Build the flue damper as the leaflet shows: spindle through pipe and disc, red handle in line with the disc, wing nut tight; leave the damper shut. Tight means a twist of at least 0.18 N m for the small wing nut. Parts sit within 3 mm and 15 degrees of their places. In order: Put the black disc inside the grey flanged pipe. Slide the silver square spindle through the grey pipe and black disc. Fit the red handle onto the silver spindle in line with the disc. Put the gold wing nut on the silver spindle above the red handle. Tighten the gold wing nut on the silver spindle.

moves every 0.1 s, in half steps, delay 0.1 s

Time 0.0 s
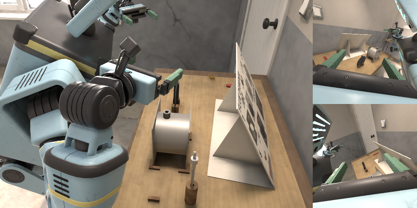C536 R504565381547513587587508452110e466630306 L491584519551507414414503449110e400624576

hold
B496499495
B485497483
B470495466
B456494451
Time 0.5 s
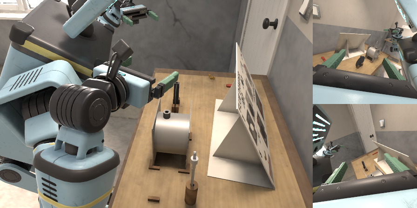C536 R499566377549513586586508449110e461630305 L491584515548508413412502452110e401624576

B447493440
B443492435
B442492434
B447493439
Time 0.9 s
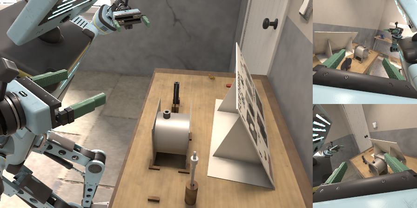C536 R463565358564513575575508435110e417630294 L479584495531508405405503469110e403624571

B455494448
B467496462
B481497478
hold
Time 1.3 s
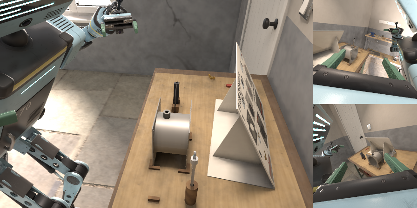C536 R431565348575513565565507424110e371630291 L468584481517507402402503483110e405624567

hold
hold
hold
hold
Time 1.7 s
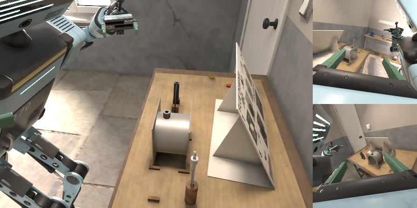C536 R433566348575513565565508424110e371630291 L470584481518507402402502483110e405624567

hold
hold
hold
hold
R514504501502498504460 L510504497498496500460
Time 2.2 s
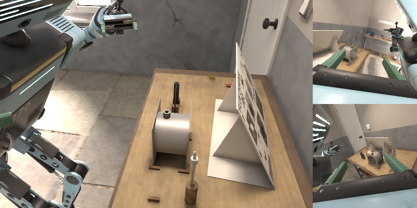C536 R433565348575513565565508424110e371630291 L469584481518507402402503483110e405624567

R532510500507494508460 L524510496496492500460
R560518496511492513460 L544518493492488501460
R584524494515490517460 L561524490490482499460
R598526490515492521465 L575532489488476497460
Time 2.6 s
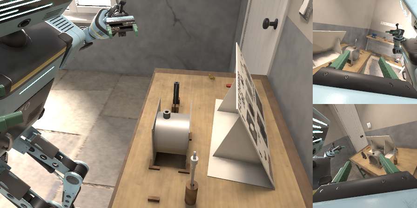C536 R440567348571514569567515427076e371629290 L474586480523504403403502478078e405624567

R603526485514494523500e525456482 L582538491488472499470
R603526483510500525500e555466490 L582542495490470499500
R605526487504506528500e576470497 L578546497492468497500
R608526493498510530500e584466500 L574550497494468494500
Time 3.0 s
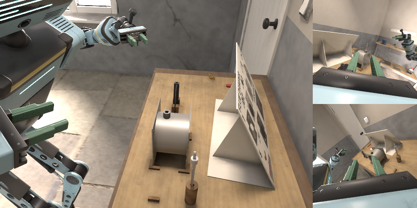C536 R461573345565519573566533432041e378621288 L491593478540495409408501460034e408624567

R604528497496512532500 L568552499494468496500
R596528504492514533500 L560554502496468496500
R589526508486516531500 L552554503498468496500
R579526515482518529500 L542554503498468498500
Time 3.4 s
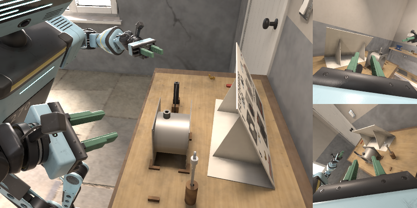C536 R483579344564536567551545427041e397614289 L506604478559489420420501440034e412624566

R567526518482518529500 L534554502498468500500
R557526520480520527500 L522554497500468500500
R553528520478520526500 L512554493500468502500
R547528521476518526500 L499550492500468504500e538474501
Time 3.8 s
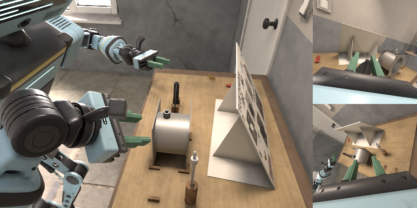C536 R498585347562558553531544416041e414606295 L513615477576487436436500423034e416622566

R543528521476516524500 L491546489502468506500e536496494
R540528521473516522500 L485544485505470508500e529528482
R539528519473518522500e551458543 L483542479503470510500
R537528516473518522500 L482540471503470510500
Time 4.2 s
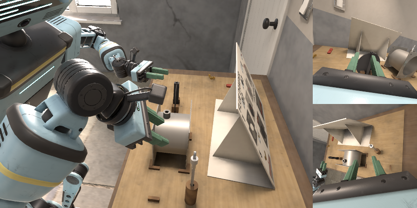C536 R509593353553579530511529405041e430596306 L512626474590491458458499409034e424626563

R537524514471516520500 L484534463505472510500
R537526514471514518500 L488530463507474510500
R535522512473514516500 L494526466507478508500
R526514506479510511500 L496518474504484504500
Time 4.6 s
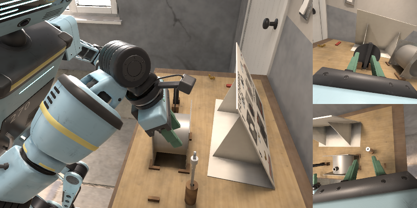C536 R517598355544589510499512401041e437590315 L509632468597498476476499403034e426643552

R516506503486506505500 L499510486502490502500
R506504502494504502500 L500504494
hold
L500500500
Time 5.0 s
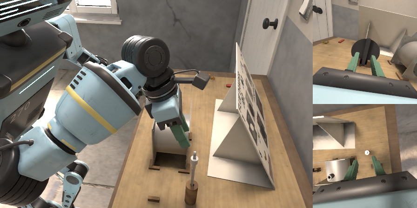C536 R521600356539592498492501400041e442586322 L509635464599500484484500401034e428652543

hold
hold
R502508496 L506498498
R506520494 L514496495498500498500
R511536491500502500500 L528494492
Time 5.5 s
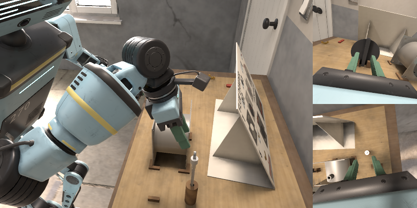C536 R521601356539592498492501400041e442587322 L510634463599500484484500401034e428652543

R515546489 L537494489496502498500
R517546489500502498500 L543492487
R516542493 L541494489498502498500
R514534497 L534496492498502498500
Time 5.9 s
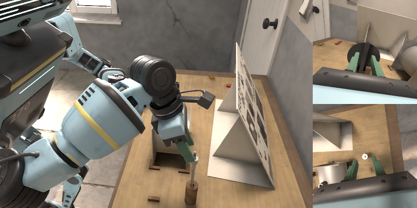C536 R524610354540592497491501400041e442591321 L518633461599498483483498401034e432653540

R512528499 L526498496
R508520499 L516498497
R504512500 L510500497
hold
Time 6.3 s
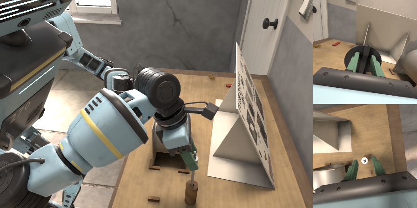C536 R526616353540592497491501400041e442594321 L523633460598497482482497402034e436653538

L500500500
R500500500502500500460 L500500500500500500466
L500500500
R500500498500500500500
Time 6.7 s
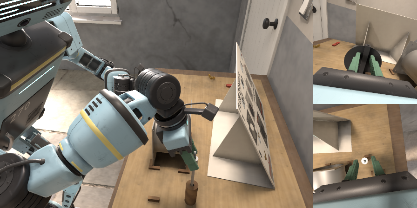C536 R526616353540592498491502400031e442595321 L523632460598497482482497402021e436653537

R500500500
hold
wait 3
R500490500 L500492500
R500476500 L500482500
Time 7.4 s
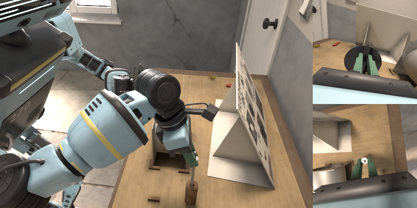C536 R526616353540592498491501400017e442595321 L523632460598497483482497402013e436653537

R500452500 L500460500
R498434500 L498448498
R498426500 L489446493500500498500
R500424500 L479454483
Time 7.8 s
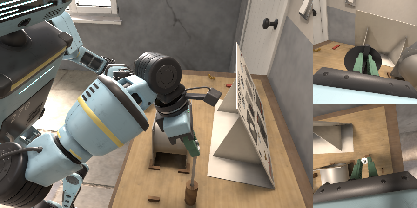C536 R526605353540592498491502400017e443589323 L523624460598498482482497402013e439652537

R500422504 L462472466
R497420508 L445490450
R491416523 L434502440
R486414535500500500500 L432506436
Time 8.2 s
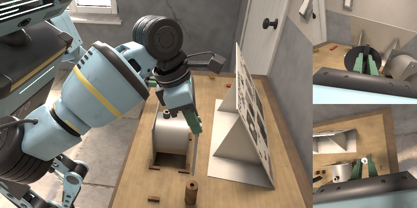C536 R526588355540592498491502400017e444579328 L513620452598497483483497402013e442655530

R481418551 L439508432
R478426564498500502500e497434546 L451510423e500540410
R475450578e493440541 L466510416e504532406
R472472588500500500500e496462536 L478512409e502524406
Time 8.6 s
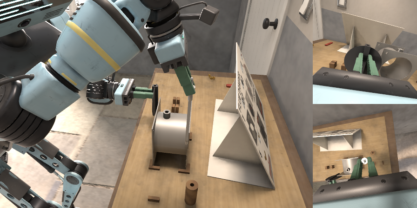C536 R522572367539592497491501400017e445566337 L501622436599497483483497401013e441665513

R470488598e500474536 L482514407e500516408
R471496602e501476538 L484514407e498510412
R471504602 L484514411e494506416
R474506592 L485516419e493502428
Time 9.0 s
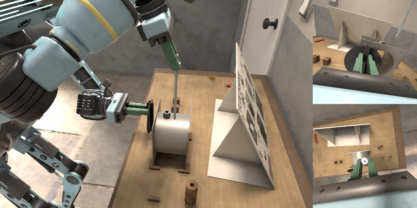C536 R515569388539592498491501400017e444559345 L498625416599497483483497401013e441669493

R481508569 L490514439e495500448
R489504543 L493508462e498498468
R495502520 L497504482500500500500
hold
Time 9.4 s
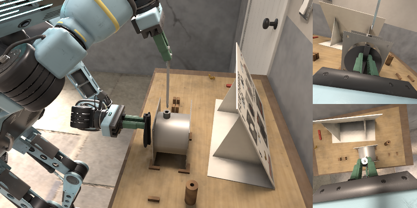C536 R512571401538592498491501400017e446558353 L496628404599498483483497401013e440669481

hold
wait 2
L504498500
R498500500 L510498499
R498502500 L520498497
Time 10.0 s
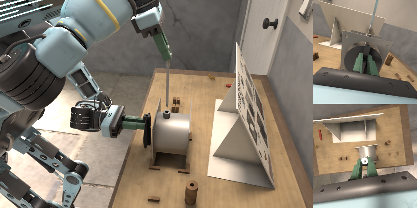C536 R512571401539592498491501400017e446558353 L496628404599498483483497401013e440669480

R500504500 L528498494
R500504500 L532498494500500500500
R498504500 L532498496
R498504500 L530498496
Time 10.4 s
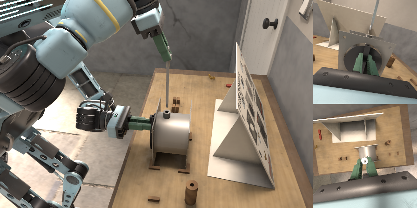C536 R512572401538592498491501400017e446558353 L502628403599498484483497401013e443668480

R498504500 L530498494
R498504500 L530498494
L528500496
R500502500 L520498497
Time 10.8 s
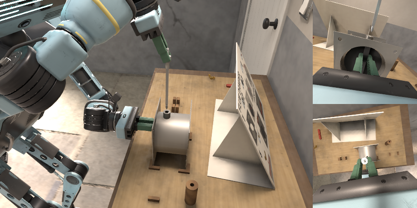C536 R511573401539592498491501400017e446559352 L509628402599498483483497401013e446666479

L512498499
hold
hold
hold
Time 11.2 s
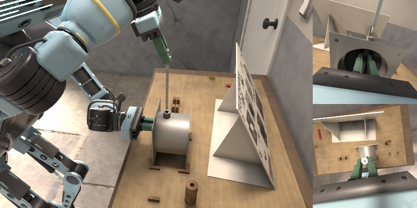C536 R512573401538592498491501400017e446559352 L512628402599498483483497401013e447665479

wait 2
R498502500
R498506502 L500500498500498500500
R500512502502500500500
R500516500
R500520498
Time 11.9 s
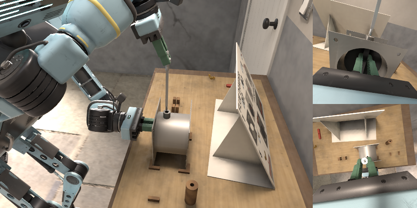C536 R512575402538592498491502400017e446560351 L512628401599498484484497401013e447665478

R500522500
R500524500
R500524500
R500524500
